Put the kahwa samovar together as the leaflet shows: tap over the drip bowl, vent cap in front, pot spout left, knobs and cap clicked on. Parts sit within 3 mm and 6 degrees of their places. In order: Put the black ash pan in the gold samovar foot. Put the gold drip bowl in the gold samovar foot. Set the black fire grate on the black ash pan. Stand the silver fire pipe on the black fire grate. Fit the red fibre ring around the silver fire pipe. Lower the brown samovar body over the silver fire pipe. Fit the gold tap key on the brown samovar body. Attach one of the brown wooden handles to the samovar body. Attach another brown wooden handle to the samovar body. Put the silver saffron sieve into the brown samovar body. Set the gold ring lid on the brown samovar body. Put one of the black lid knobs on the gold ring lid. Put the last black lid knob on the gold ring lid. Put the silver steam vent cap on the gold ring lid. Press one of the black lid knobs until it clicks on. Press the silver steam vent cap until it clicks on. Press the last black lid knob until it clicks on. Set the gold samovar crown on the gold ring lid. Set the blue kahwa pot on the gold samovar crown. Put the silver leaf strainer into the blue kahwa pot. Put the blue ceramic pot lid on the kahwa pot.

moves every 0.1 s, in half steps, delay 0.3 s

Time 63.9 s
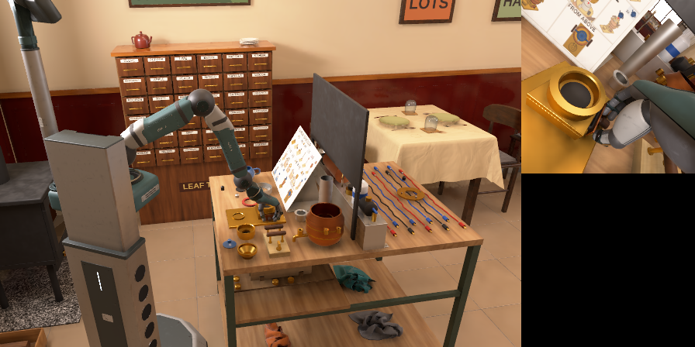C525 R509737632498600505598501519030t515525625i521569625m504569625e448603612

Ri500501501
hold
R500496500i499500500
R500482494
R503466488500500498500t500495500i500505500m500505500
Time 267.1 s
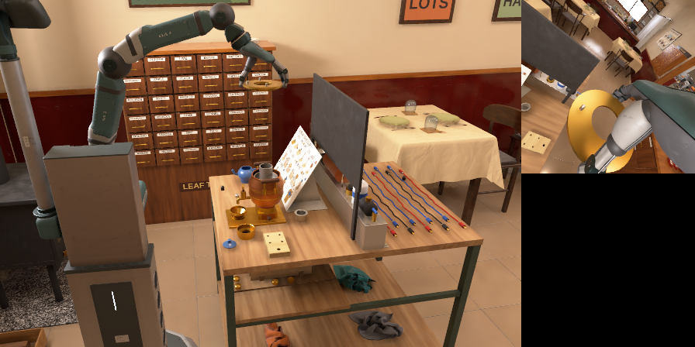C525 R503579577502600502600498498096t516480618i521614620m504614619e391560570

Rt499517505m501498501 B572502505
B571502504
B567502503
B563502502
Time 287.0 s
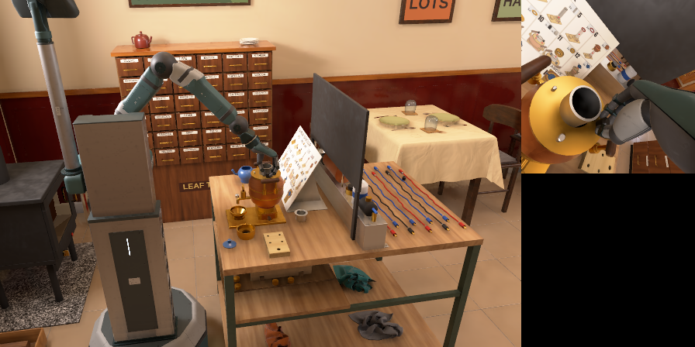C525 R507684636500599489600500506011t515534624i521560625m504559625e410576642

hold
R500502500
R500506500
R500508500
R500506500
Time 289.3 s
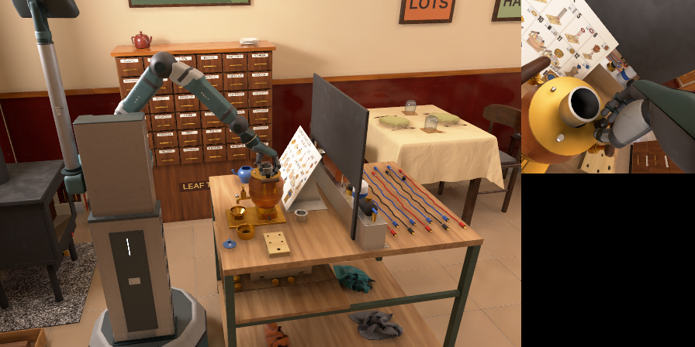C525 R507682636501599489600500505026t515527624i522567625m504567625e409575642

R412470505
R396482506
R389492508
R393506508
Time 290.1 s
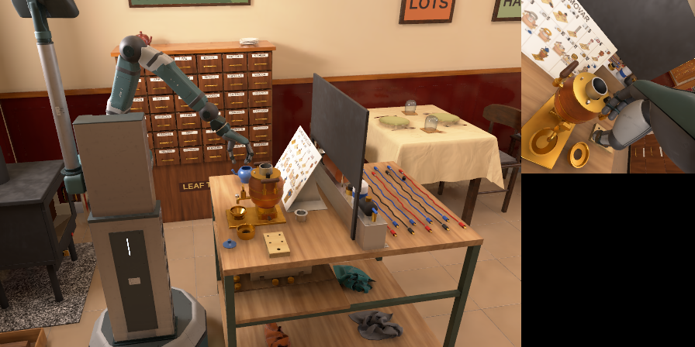C525 R476673638501599489600499505032t515524624i522571625m504571625e384562644

R466518502
R482510501
R494504500500502500500
hold
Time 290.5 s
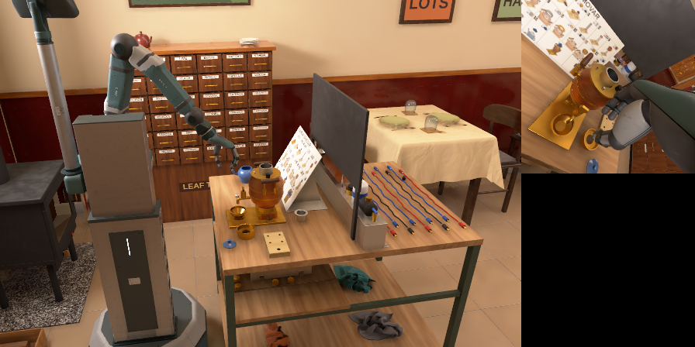C525 R464677639501599489600500505032t515524624i522571625m504571625e376560645

hold
hold
R500500500500500500500 B505500501
B513500501
B524500503
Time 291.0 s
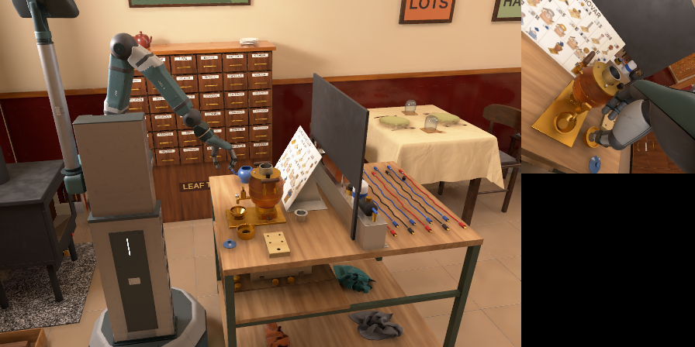C525 R462678639501599489600499504032t515524624i522571625m504571625e375559645

B534500504
B543500505
B550500506
B557500507
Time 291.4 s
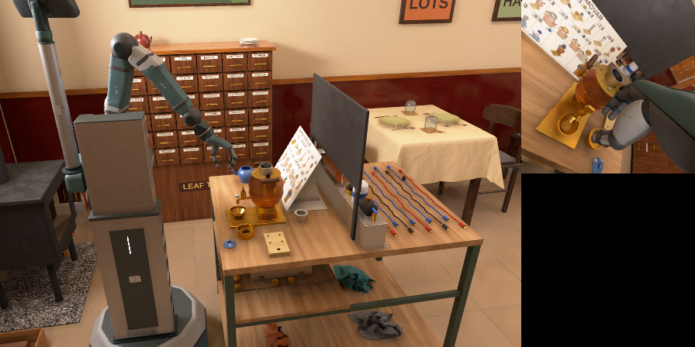C525 R461678644501599490600500505032t515524624i522571625m504571625e374559650

B563501508
B567501508
B570501507
B572500506
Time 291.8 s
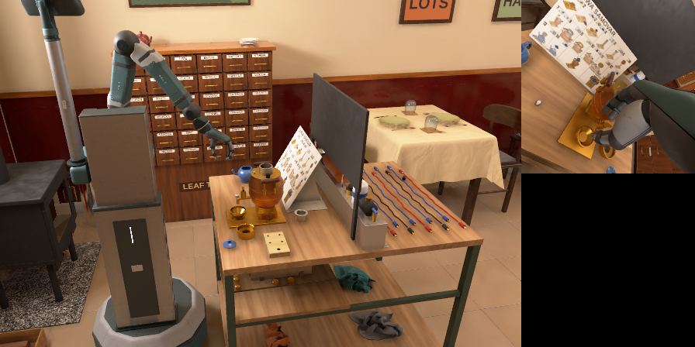C525 R458678665501599490600500506032t515524624i522571625m504571625e371559670

B573500507
B571501508
B569501509
B564500507
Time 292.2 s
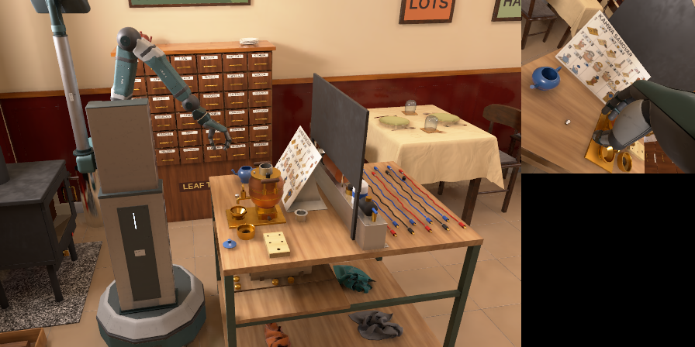C525 R452678696501599489600500508032t515524624i522571625m504571625e365559698

B559500505
B552500506
B544500506
B535500504
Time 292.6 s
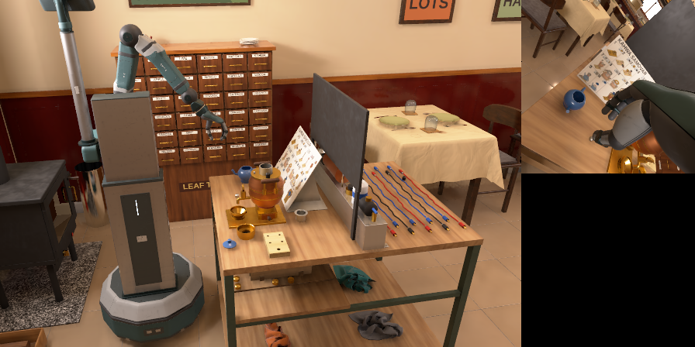C525 R446678726502599489599499510032t515524624i522571625m504571625e358559727

B526500504
B516500502
hold
B503500496
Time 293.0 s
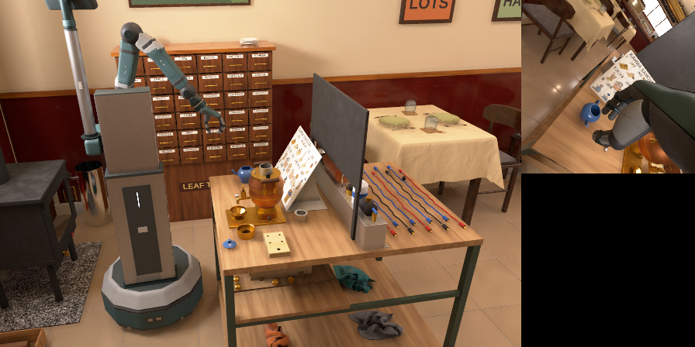C525 R441678746502599489599499512032t515524624i522571625m504571625e354559745

B505500490
B510500482
B515500475
B520500469
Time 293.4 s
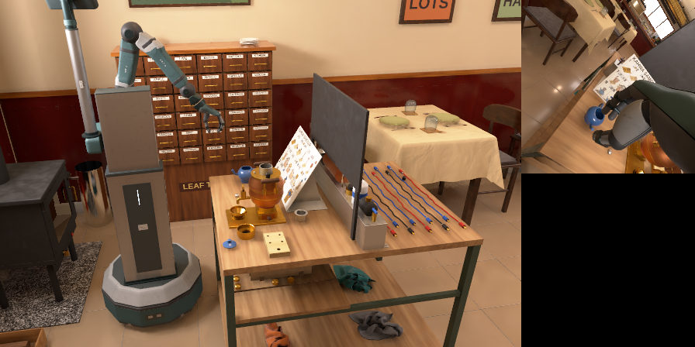C525 R440678750502599490599500512032t515524624i522571625m504571625e353559750

B523499462
R500498500 B527499455
B530499450
B534499446
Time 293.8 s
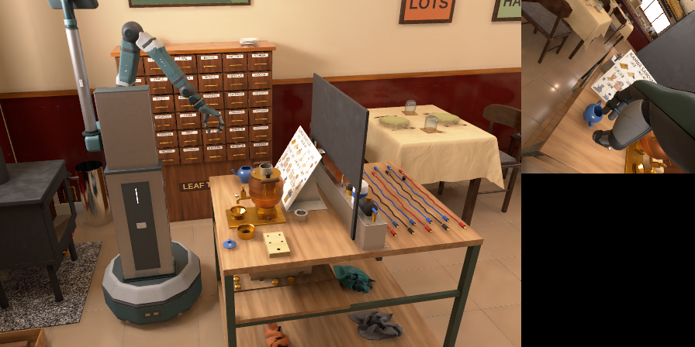C525 R440678749501599490600500506032t515524624i522571625m504571625e352559754

B537498439
B540498433
B543497429
R500502500 B546497426
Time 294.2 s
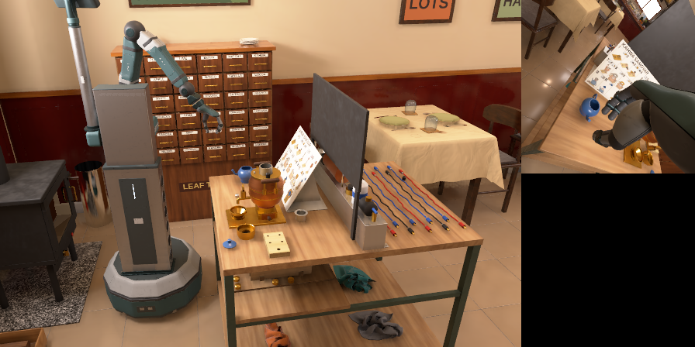C525 R438678747500599489600499492032t515524624i522571625m504571625e353559764

B548497422
R500500500 B550496420
B551496416
B553496415
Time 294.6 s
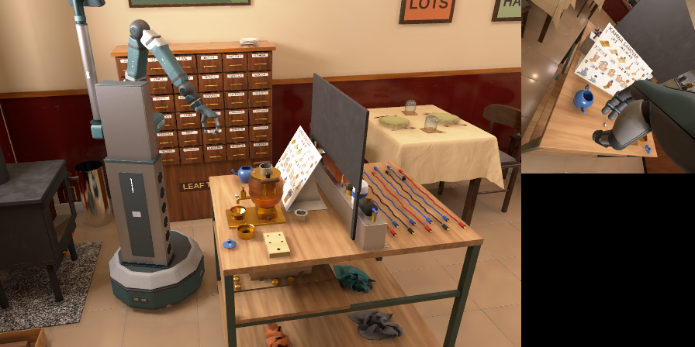C525 R436678744498599490596499472032t515524624i522571625m504571625e356559778

B554495413
B554495412
B554495412
B555495413
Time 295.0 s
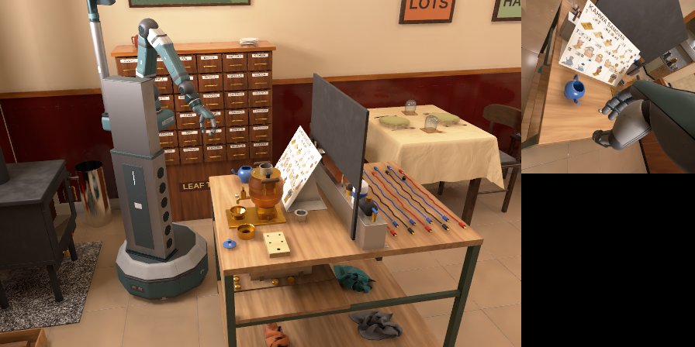C525 R433678742495599490587499450032t515524624i522571625m504571625e363559794

B555495412
B554495414
B553495416
B551496418
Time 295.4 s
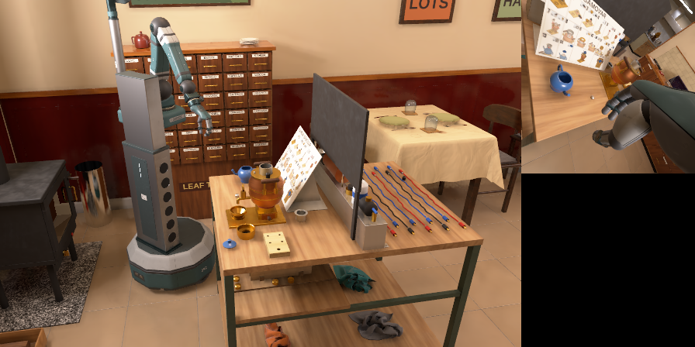C525 R429678740493599492571499429032t515524624i522571625m504571625e375559809

B549496422
B547496424
B545496427
B543496432
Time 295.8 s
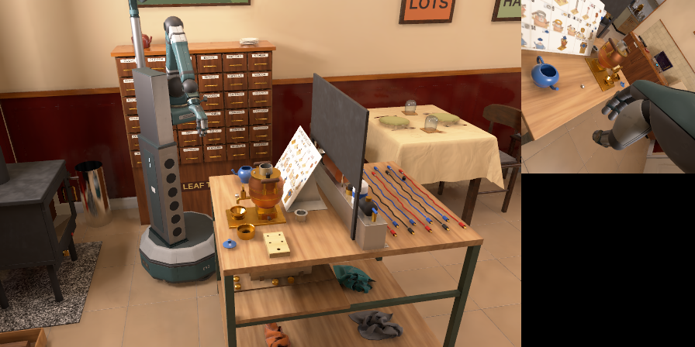C525 R425678740491599494549499413032t515524624i522571625m504571625e393559822

B540497437
B537497442
B533497447
B530498453
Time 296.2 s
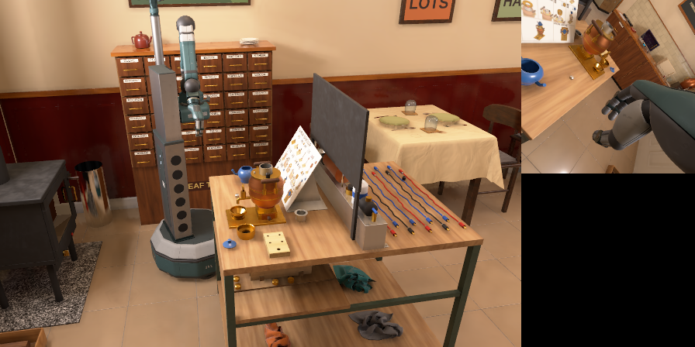C525 R421678740490599496529499404032t515524624i522571625m504571625e407559827

R500500500 B526498461
B522498468
B518499473
B514499480
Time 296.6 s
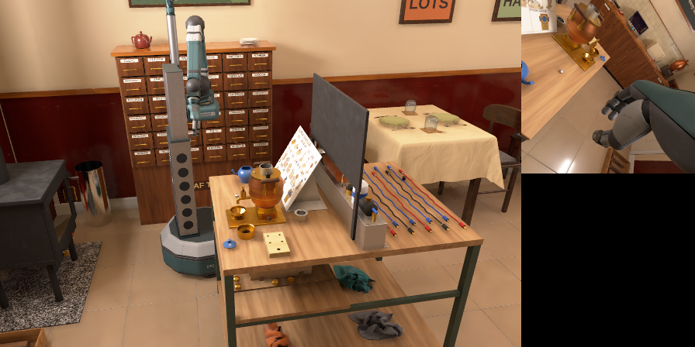C525 R418678741489599498515500401032t515524624i522571625m504571625e415559828

R500500500 B510499485
B506499490
R500500500
hold
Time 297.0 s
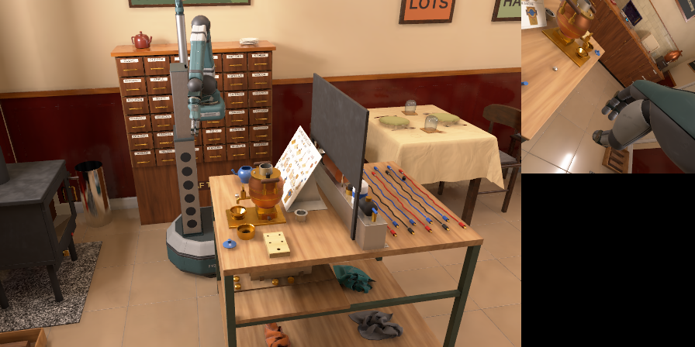C525 R418678742489599499507499400032t515524624i522571625m504571625e422559829

hold
hold
hold
hold
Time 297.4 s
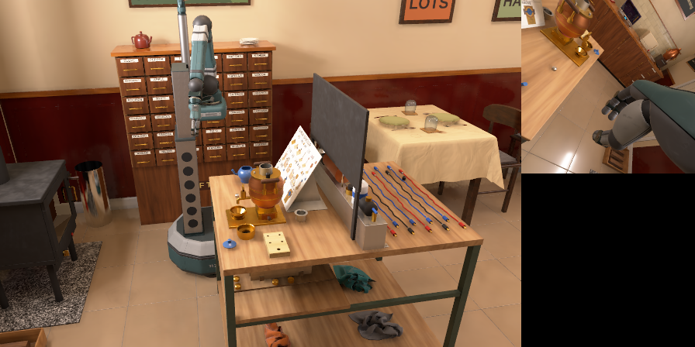C525 R418678742489599499506499400032t515524624i522571625m504571625e423559829

hold
hold
hold
B501500500
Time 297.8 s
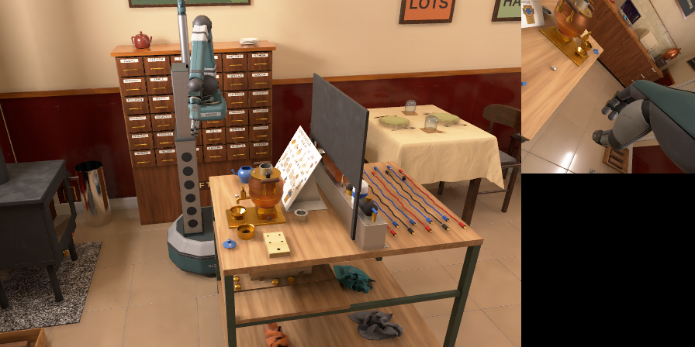C525 R418678742489599499505499400032t515524624i522571625m504571625e423559829

B507500500
B516500500
B526500502
B535500505
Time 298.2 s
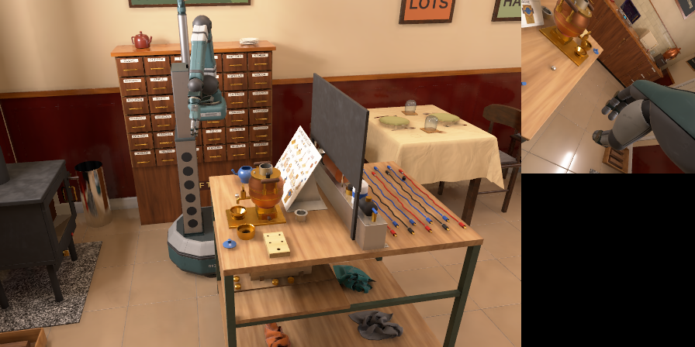C525 R418678742489599499505500400032t515524624i522571625m504571625e423559829

B544501506
B551501505
B558501504
B564501502
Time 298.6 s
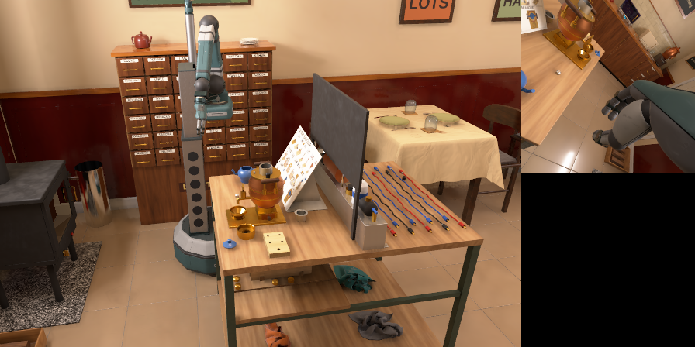C525 R430678744490599499503500400032t515524624i522571625m504571625e437559831

B568502501
B571502500
B573502497
B573501495
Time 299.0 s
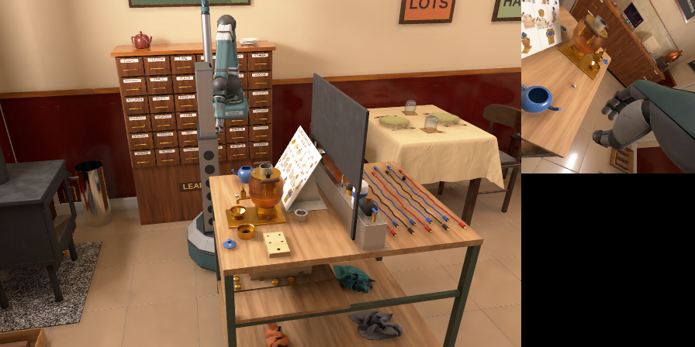C525 R452678747490599499503500400032t515524624i522571625m504571625e455559834

B572501494
B570501494
B566501495
B561501494
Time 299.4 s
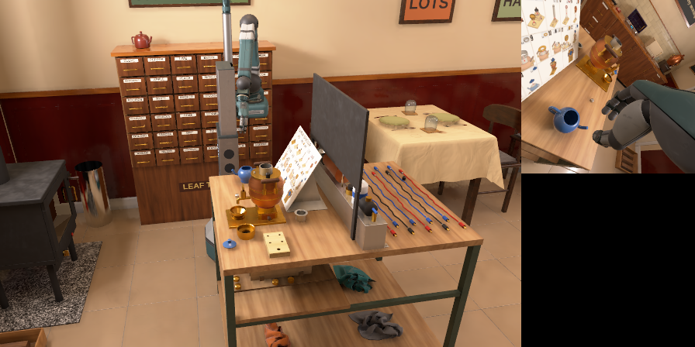C525 R481678752489599499502499400032t515524624i522571625m504571625e485559838

B555501494
B548501494
B539501495
B531501496
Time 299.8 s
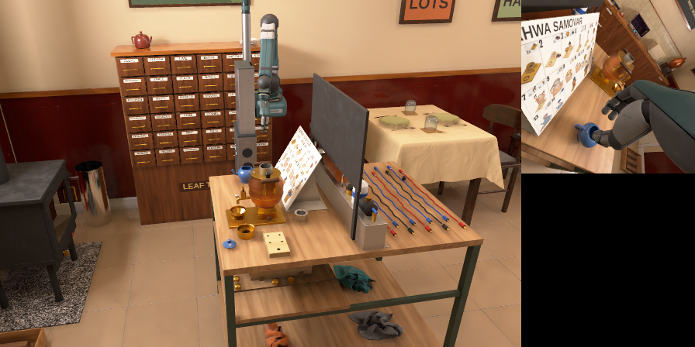C525 R509678756489599499502499400032t515524624i522571625m504571625e518559843

B521501496
B511501497
hold
hold
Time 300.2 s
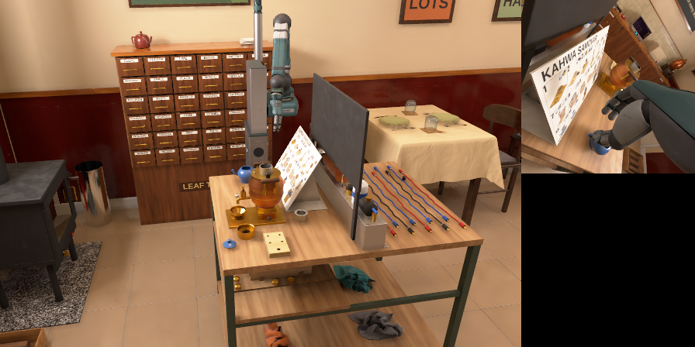C525 R521678758489599499501499400032t515524624i522571625m504571625e529559844

hold
hold
hold
hold
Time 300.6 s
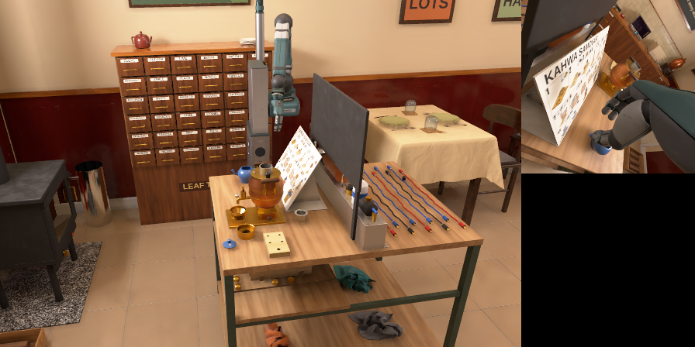C525 R521678758489599499500499400032t515524624i522571625m504571625e532559845

hold
hold
R517490513500494500500 B500500500
R537478526502488502500
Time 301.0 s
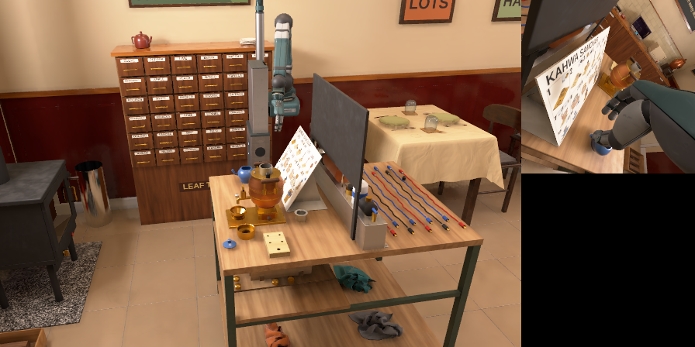C525 R522678758489599499500499400032t515524624i522571625m504571625e532559845

R560468541504480502500
R575464550506474502500
R583464552508468504500
R588470549510466505500
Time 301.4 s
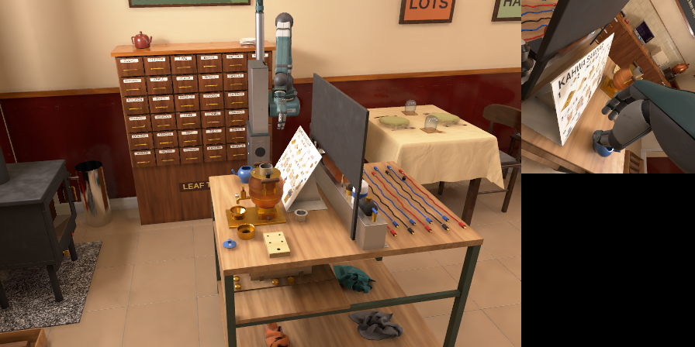C525 R529674762488599500508501400032t515524624i522571625m504571625e533558852

R590480543512464505500
R590490535512462507500
R591502525510462507500
R593510517508462506500
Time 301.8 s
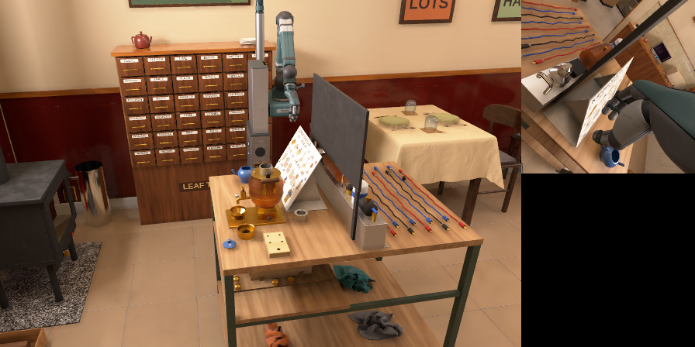C525 R543669771485599502528506404032t515524624i522571625m504571625e534558863

R600518509504462504500
R608522502502462504500
R612528494500462504500
R617530488498466502500
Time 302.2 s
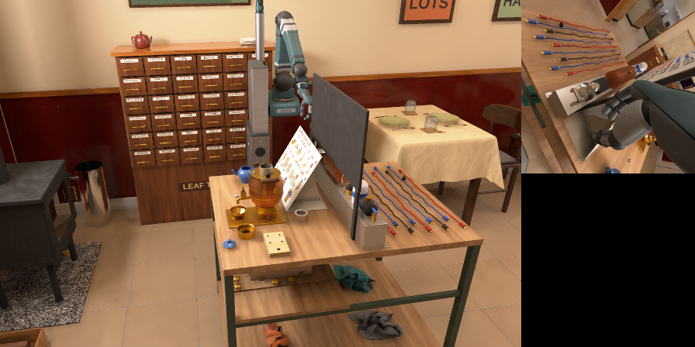C525 R560669776479598503552514416032t515524624i522571625m504571625e533558864

R617534484496468500500
R617534480494470500500
R615534478494474498500
R613536476494476498500
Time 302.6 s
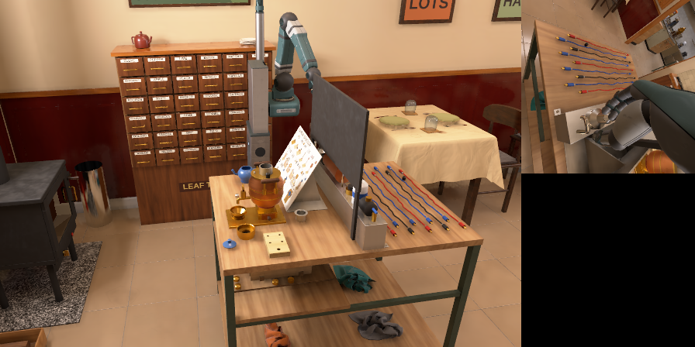C525 R581674773476597496571515431032t515524624i522571625m504571625e539558851

R612538474494478498500
R610538472492480498500
R608538470492482496500
R608540470492484496500
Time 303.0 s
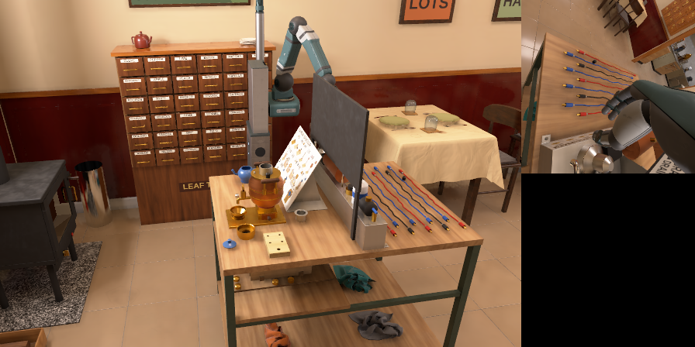C525 R603681768477597488583513445032t515524624i522571625m504571625e551563838

R606540470494486496500
R604542467494486496500
R604542465494488496500
R602544465492488496500
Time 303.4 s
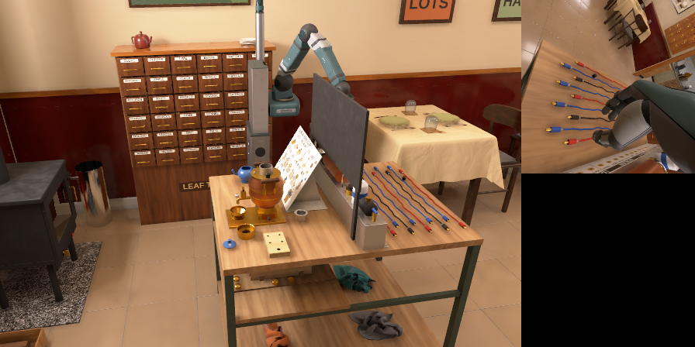C525 R625689761481596481589509455032t515524624i522571625m504571625e564571827

R602546465492488496500
R600548465494490496500
R600550463494492496500
R598554463494492496500
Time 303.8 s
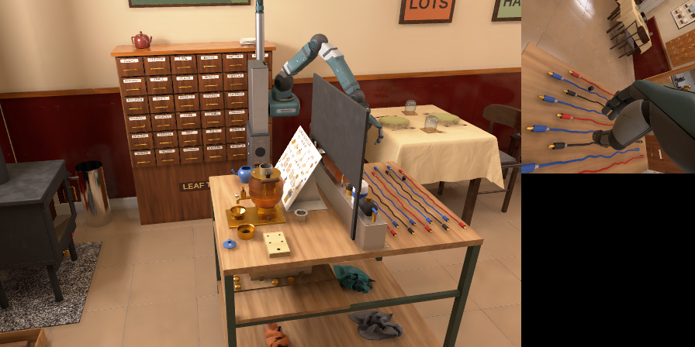C525 R645698753484596476593506463032t515524624i522571625m504571625e577583819

R596558465494492496500
R592560467494492496500
R584564468494494496500
R576568470496494496500
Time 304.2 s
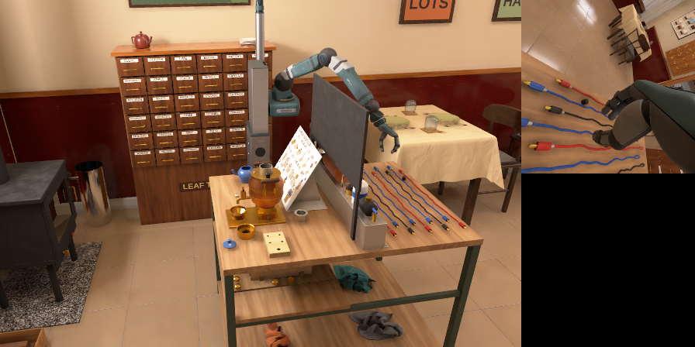C525 R665708745487595472595503469032t515524624i522571625m504571625e589600812

R557568477496496498500
R541562484
R522550491
R512540497498500498500
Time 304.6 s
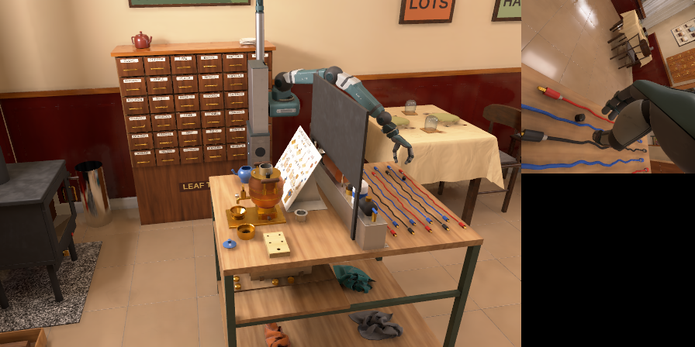C525 R682720739490595469596501473032t515524624i522571625m504571625e598623808

R504522498
hold
R500500500
hold
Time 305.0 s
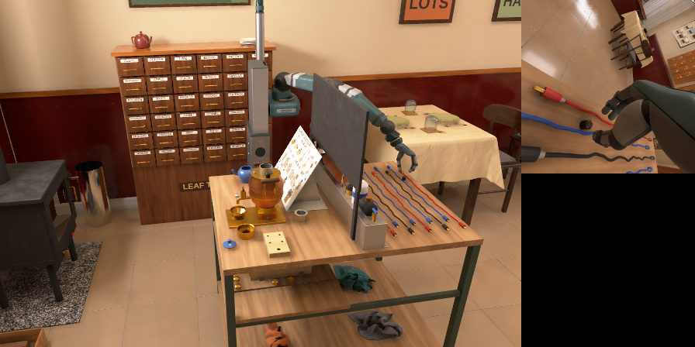C525 R686730737491595469596500474032t515524624i522571625m504571625e600640808

R500502500
R500506500
R500510500
R500512500
R500510500
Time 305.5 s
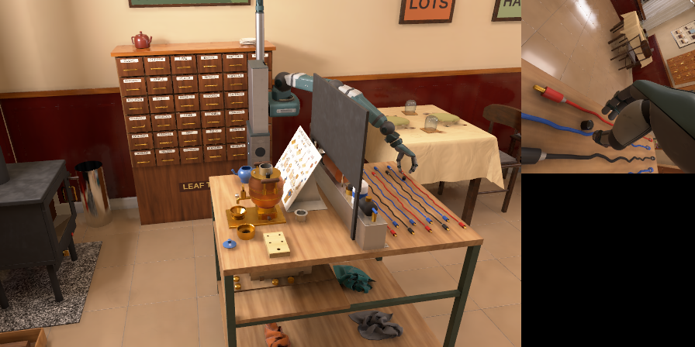C525 R686731737491594468596500474032t515524624i522571625m504571625e600641808

R500510500
R500512500
R500512500
R500512500
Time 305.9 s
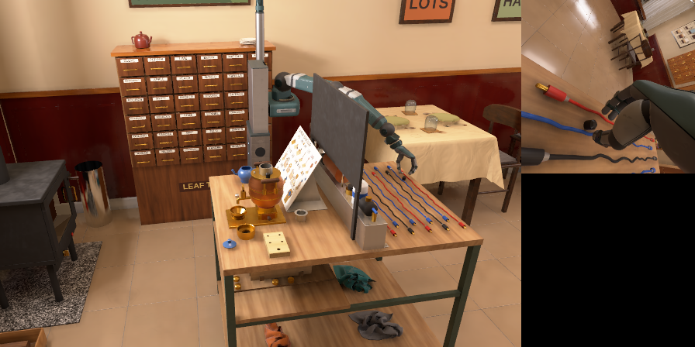C525 R686733737491594468596500474032t515524624i522571625m504571625e600643808

R500510500
R500512500
R500512500
R500512500
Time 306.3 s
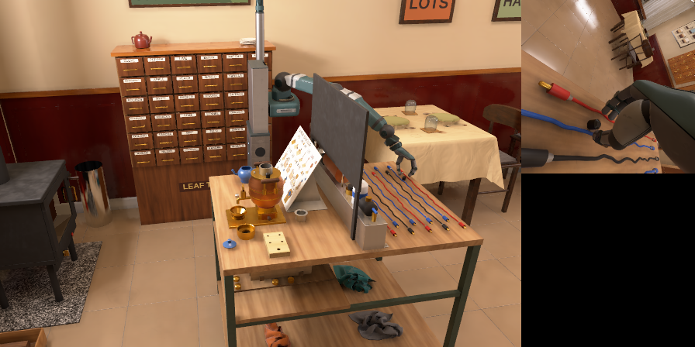C525 R686736737491594468596500474032t515524624i522571625m504571625e600646808

R500510500
R500512500
R500512500
R500510500
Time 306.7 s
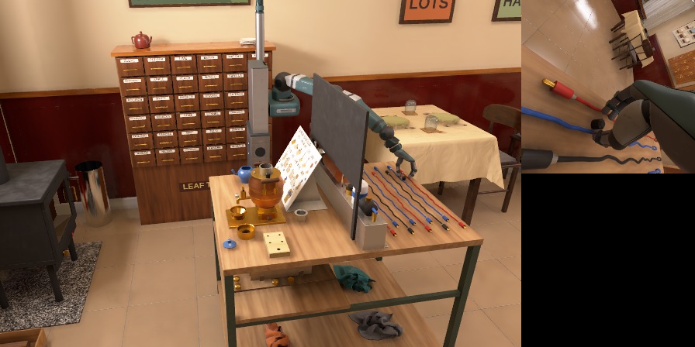C525 R686738737491594468596500474032t515524624i522571625m504571625e600649808

hold
hold
hold
Rt500505500i500490500m500490500
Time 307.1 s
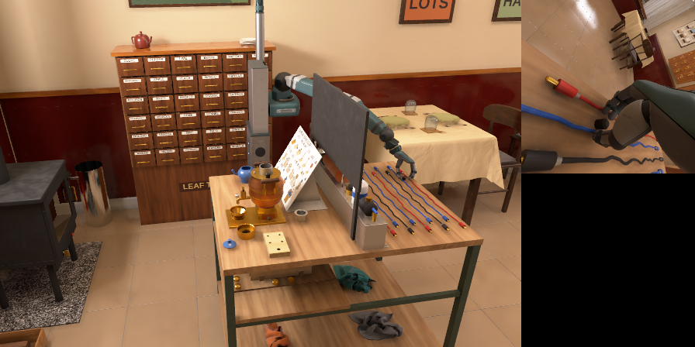C525 R686740737491594468596500474032t515524624i522571625m504571625e600651808

hold
Ri500495500m500495500
Rt500504500i500497500m500497500
hold
Rt500504500
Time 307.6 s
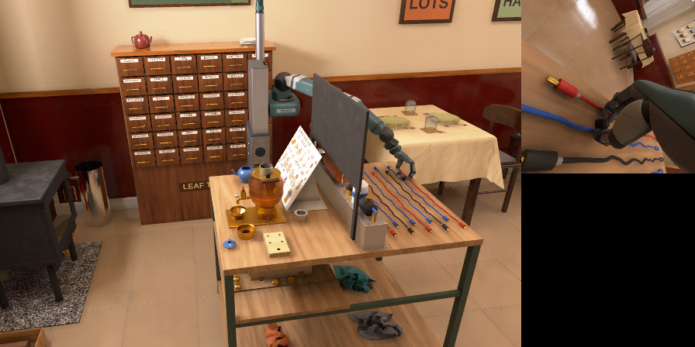C525 R686740737491594468596500474020t515528624i522562625m504562625e600651808

Rt500501500i499498500
Rt500505499i499496499m501498499
Rt501509498i499493498m501496499
Rt501508498
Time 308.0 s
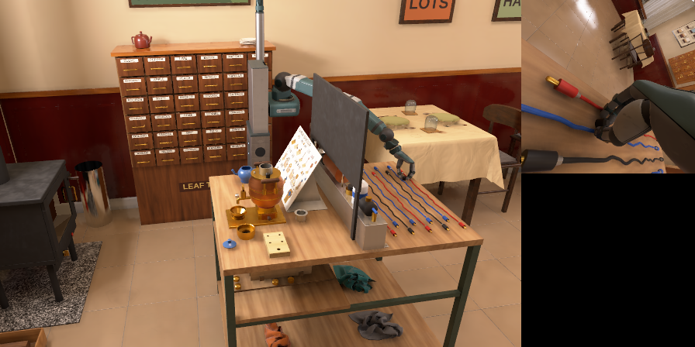C525 R686740737491594468596500474016t515531624i522561626m504561625e600651808

Ri500494498
Rt501508498i500494498m500497499
R500496500
R500488500
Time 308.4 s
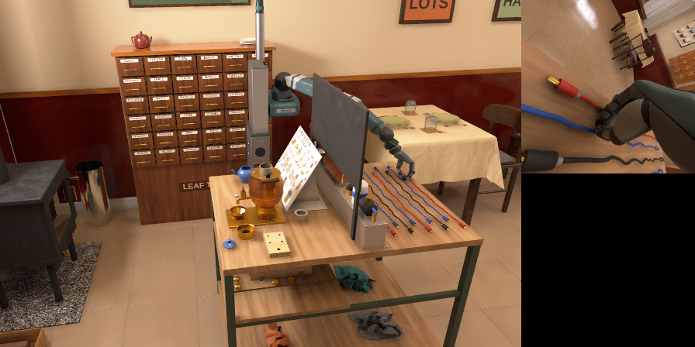C525 R686740737491594468596500474012t515532624i521559625m504559625e600651808

R500478500
R500468500
R500464500
R500468500
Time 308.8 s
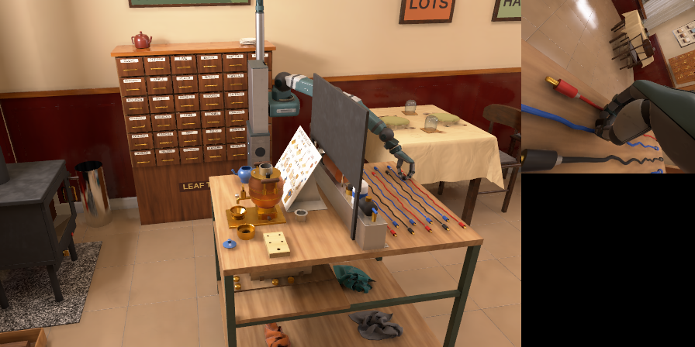C525 R686739737491594468596500474012t515532624i521559625m504559625e600650808

R500478500
Rt501506498i500496499
hold
hold
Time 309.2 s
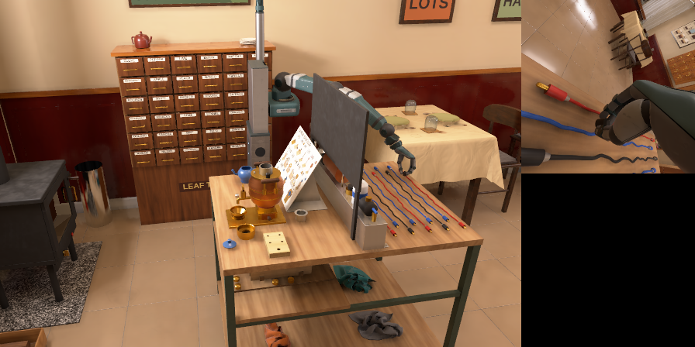C525 R686732737491594468596500474012t515532624i521559625m504559625e600642808

R492490506
R481480513
R469464524
R456454532
